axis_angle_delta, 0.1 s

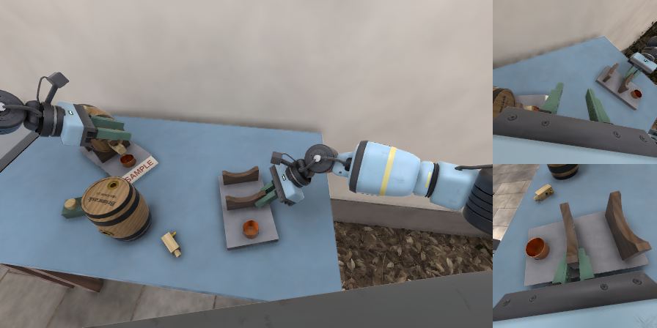R 486 -85 45, -4 72 -69, 100 6 0, 14. L 624 252 220, 39 -68 -62, -85 -53 4, 44. Base. Camera 168 -9 593, 64 -8 -77, -12 -99 0

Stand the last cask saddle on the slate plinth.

right position: 0.0 -0.1 -0.8; rotation: -0.99 0.12 0.00 1.5; gripper: 0.0
left position: 0.0 0.0 0.0
base: 0.0 0.0 0.0
